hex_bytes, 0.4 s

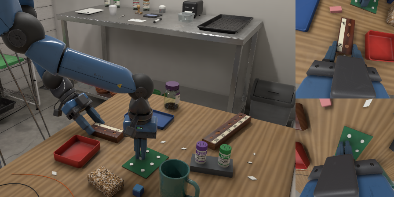R -18 544 718, 0 100 0, 99 0 -10, 7. L -180 539 863, 66 67 -34, -46 0 -89, 49. Base. Camera 561, 0 44 90, 100 -1 0

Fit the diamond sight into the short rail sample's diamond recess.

8048027C1800800800F418307FE7D980080080094D800800800
